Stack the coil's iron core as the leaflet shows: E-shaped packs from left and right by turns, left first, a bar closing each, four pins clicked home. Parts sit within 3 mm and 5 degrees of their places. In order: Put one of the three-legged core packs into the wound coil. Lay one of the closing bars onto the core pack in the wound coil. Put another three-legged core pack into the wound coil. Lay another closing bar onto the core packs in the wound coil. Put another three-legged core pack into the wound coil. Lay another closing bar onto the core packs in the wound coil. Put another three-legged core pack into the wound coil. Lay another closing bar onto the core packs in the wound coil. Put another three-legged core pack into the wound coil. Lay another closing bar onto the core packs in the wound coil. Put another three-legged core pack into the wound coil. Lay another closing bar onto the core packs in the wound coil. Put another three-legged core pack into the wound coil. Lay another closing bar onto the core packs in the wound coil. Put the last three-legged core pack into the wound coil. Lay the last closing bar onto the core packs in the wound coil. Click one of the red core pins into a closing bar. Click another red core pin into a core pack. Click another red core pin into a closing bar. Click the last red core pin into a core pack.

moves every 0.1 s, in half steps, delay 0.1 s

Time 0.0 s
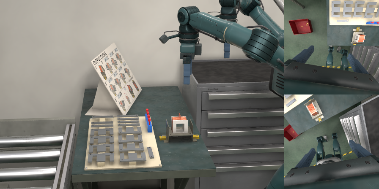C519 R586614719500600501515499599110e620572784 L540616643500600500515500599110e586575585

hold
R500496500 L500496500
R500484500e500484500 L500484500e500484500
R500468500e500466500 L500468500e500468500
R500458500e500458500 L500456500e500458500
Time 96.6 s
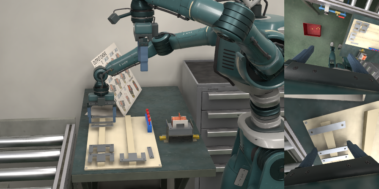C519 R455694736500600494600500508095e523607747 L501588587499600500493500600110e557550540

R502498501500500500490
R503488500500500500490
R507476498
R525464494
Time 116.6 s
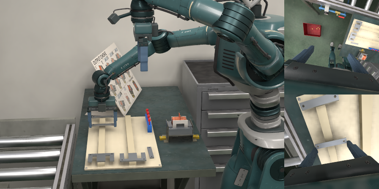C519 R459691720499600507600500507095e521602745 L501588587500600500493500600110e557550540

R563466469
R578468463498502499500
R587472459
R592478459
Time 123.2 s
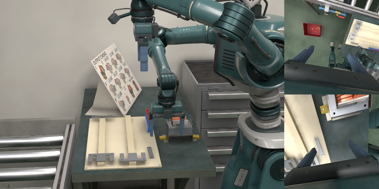C519 R519680665500600507600499508104e514599730 L501588587499600500493500600110e557550540

R419500428
R421506429
R424512432
R435520443
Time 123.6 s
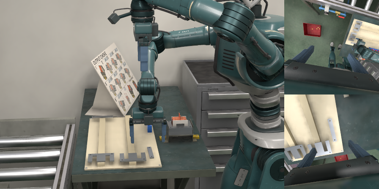C519 R501681649500600507600499508104e512601713 L501588587499600500493500600110e557550540

R450526457
R470530476
R486526492500500503500
R494516498
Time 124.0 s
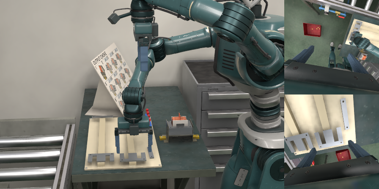C519 R492686641500600507600499508104e512606705 L501588587499600500493500600110e557550540

hold
R500500500
hold
hold
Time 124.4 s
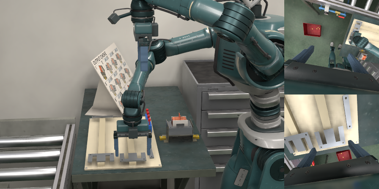C519 R492688641499600507600500508104e513606704 L501588587499600500493500600110e557550540

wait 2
R501514498
R501526498
R501528498
R500522500
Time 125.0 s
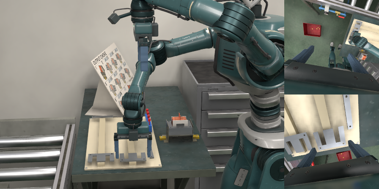C519 R492691640499600507600500508104e513609703 L501588587499600500493500600110e557550540

R500512500
R500506500500502500500
hold
hold
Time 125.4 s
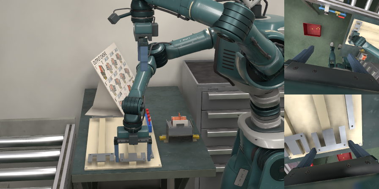C519 R492694640499600507600500507104e514610703 L501588587499600500493500600110e557550540

R500500500500500500460
R500500500500500500460
R500500500500500500460
R500500500500500500490
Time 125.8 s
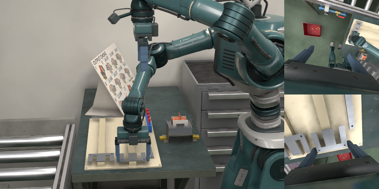C519 R492694640499600507600500507096e514610703 L501588587499600500493500600110e557550540

R502498501500500500490
R503488503500500500490
R508478506
R522468515
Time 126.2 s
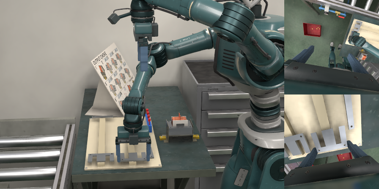C519 R492692641499600507600500507096e513608704 L501588587500600500493500600110e557550540

R538462526
R557464541
R571470552
R577478557e502478561
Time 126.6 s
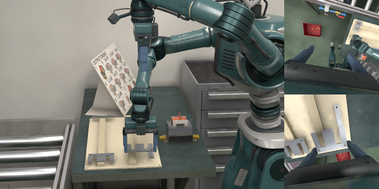C519 R505684649499600507600501507096e512603716 L501588587500600500493500600110e557550540

R582482558e505478558
R582486558
R582490561
R581492559
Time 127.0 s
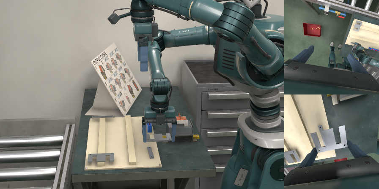C519 R520681661499600507600501507096e514599729 L501589587500600500493500600110e557550540

R577494557
R566500548
R553506540
R535508530
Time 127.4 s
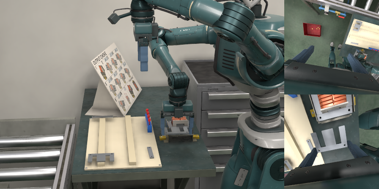C519 R536680673499600507600500507096e517600738 L501588587500600500493500600110e557550540

R521508519
R508504509
hold
hold
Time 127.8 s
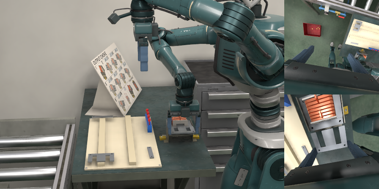C519 R540682676499600507600500507096e518601740 L501588587499600500493500600110e557550540

R499502507
R500502516
R499502520
R498500522
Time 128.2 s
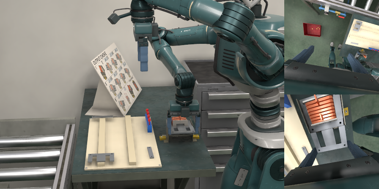C519 R540682679500600507600500507096e520601743 L501588587499600500493500600110e557550540

R497500523e508486519
R498500524
R498498532
R497500539
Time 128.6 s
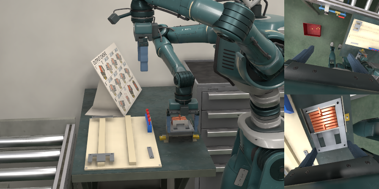C519 R540682684500600507600500507096e522599749 L501589587500600500493500600110e557550540

R497500526
R498500512500500500510
R500500503500500500505
R501500498
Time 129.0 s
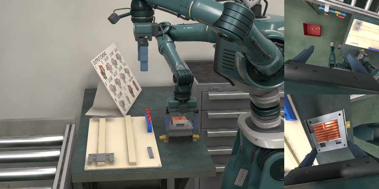C519 R539682689500600507600500507105e525598753 L501588587499600500493500600110e557550540

R502500481
R502500466
R503502474
R500504490
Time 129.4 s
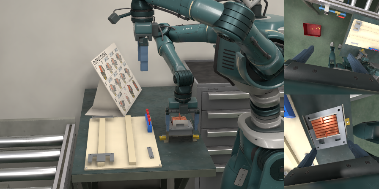C519 R540683684500600507600500507101e522599748 L501589587500600500493500600110e557550540

hold
hold
R500500500500500500490
hold
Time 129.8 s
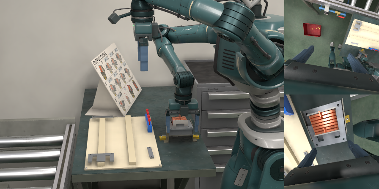C519 R540683684500600507600500507101e522600747 L501588587499600500493500600110e557550540

hold
hold
R500500503
R499500514
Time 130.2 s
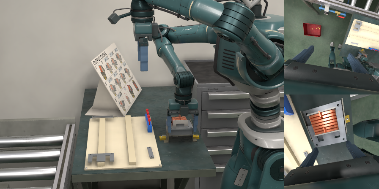C519 R540683684500600507600500507091e522600748 L501588587499600500493500600110e557550540

R497500526
R498500524
R499500517
R500500510
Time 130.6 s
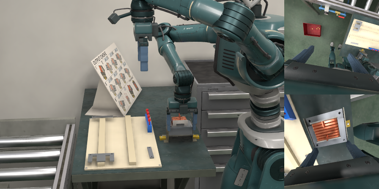C519 R539683689499600507600500507091e525599753 L501588587499600500493500600110e557550540

hold
hold
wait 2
R497494488
R493490474500502500513
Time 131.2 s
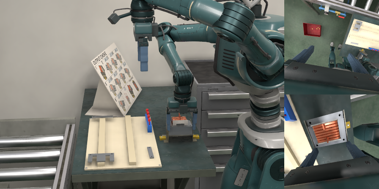C519 R539682688500600507600500507091e525598752 L501588587499600500493500600110e557550540

R487492469500514500500
R481496472499526502500
R480498477497532503500e491502485
R481498479496536502500
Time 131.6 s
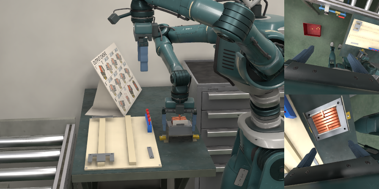C519 R536681682500600506600501490104e522599748 L501588587499600500493500600110e557550540

R478498480496538502500
R479500481499538502500
R478500482499536502500
R477502481497536503500
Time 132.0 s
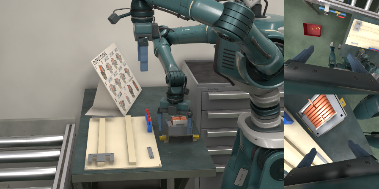C519 R531681677500600504592502462104e521601746 L501588587499600500493500600110e557550540

R477502481497536503500
R475500483497536503500
R477502484497536503500
R477502484497536503500e494504488
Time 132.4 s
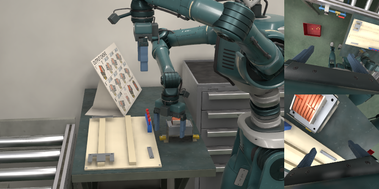C519 R525681673499600503578503437104e521604744 L501588587499600500493500600110e557550540

R477502484499536502500
R477502484497538500500
R478502485496538502500
R479504488497536503500
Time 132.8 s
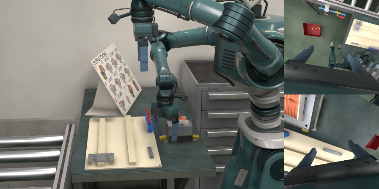C519 R520682670498600501557502418104e520605742 L501588587499600500493500600110e557550540

R480504487497536503500
R480506487497536503500
R479506488497536503500
R480508487497536503500
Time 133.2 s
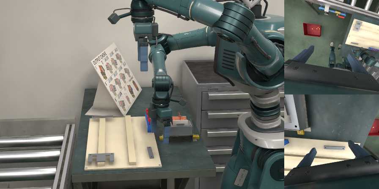C519 R516683667496600500531501405104e520608740 L501588587499600500493500600110e557550540

R480514487499532502500
R480518487499528502500
R485520490499516502500
R491520495
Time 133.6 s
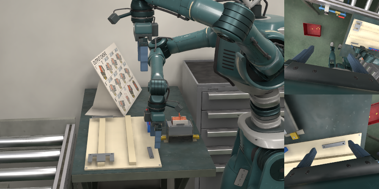C519 R512687664495600500511501401104e519612737 L501588587499600500493500600110e557550540

R497514497500500500500
R500506500
hold
hold
hold
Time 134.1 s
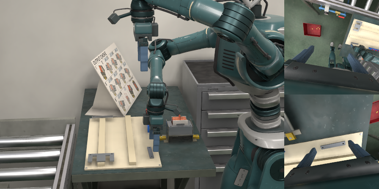C519 R511689664495600500511501401104e519612736 L501588587499600500493500600110e557550540

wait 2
R501518498
R503536497e502514491
R501538498e502512491
R501528498
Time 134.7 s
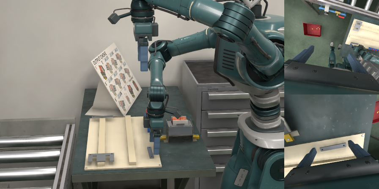C519 R511694664495600500511501401104e520615735 L501588587499600500493500600110e557550540

R501516498
R500506500
hold
R499502502500502500500
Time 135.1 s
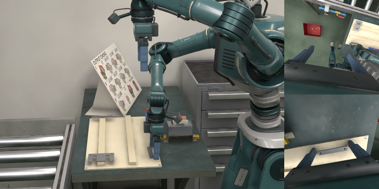C519 R512697664495600500512500401104e520616734 L501588587499600500493500600110e557550540

R499502502500502500460
R499502502500500500460
R499502502502500501460
R500502500502500501490
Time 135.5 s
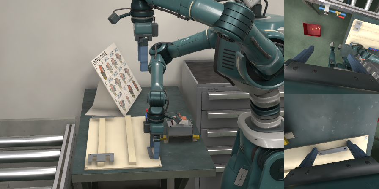C519 R512697664495600500511500401095e520616735 L501588587499600500493500600110e557550540

R499500502500500500490
R499490504500500500490
R497478510
R494462523
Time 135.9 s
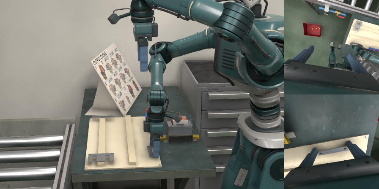C519 R511694665495600500511500401095e520615736 L501588587500600500493500600110e557550540

R492450539500498500500
R492444555500486500500
R494446565500474500500
R499452568501468498500
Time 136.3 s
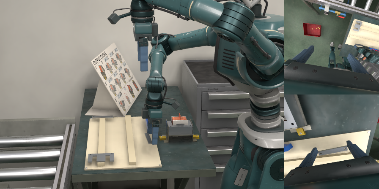C519 R510683676495600499521500402095e524606748 L501588587499600500493500600110e557550540

R505458568501464498500
R512466568500464500500e541460564
R519476566500464500500
R522484562500464500500
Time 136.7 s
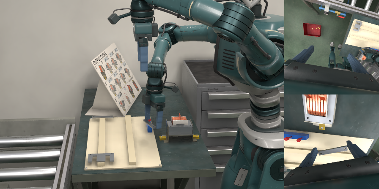C519 R512675691495600498547500412095e533598763 L501589587500600500493500600110e557550540

R525488558501464498500
R525492556501462498500
R526496551500462500500
R525498546500464500500
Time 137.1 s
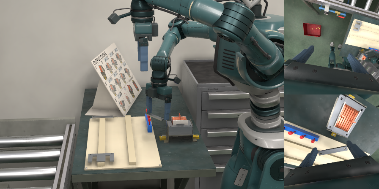C519 R517673704496600496570500429095e545595773 L501588587500600500493500600110e557550540

R522498540500464500500
R517498537500464500500
R513498531500464500500
R513500526500464500500
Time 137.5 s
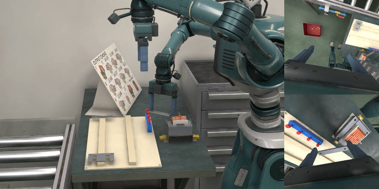C519 R522673712497600495587500451095e555594779 L501588587499600500493500600110e557550540

R511502522500464500500
R511502519500464500500
R512504514500464500500
R516508513500464500500
